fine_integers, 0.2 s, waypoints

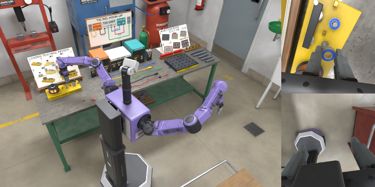R 516 -402 1123, 0 0 -100, 0 -100 0, 94. L -115 765 983, 1 -1 -100, 4 -100 1, 29. Base. Camera -568 -914 2197, 48 59 -65, 78 -63 0
51560,-40191,112307,-31404,10,3,9400,-11471,76497,98339,31335,668,168,2861,0,0,0

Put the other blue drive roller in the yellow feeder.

51690,-40151,112285,-31414,13,-2,9400,-13137,77105,98454,31312,1851,5,1862,7,-2,-3
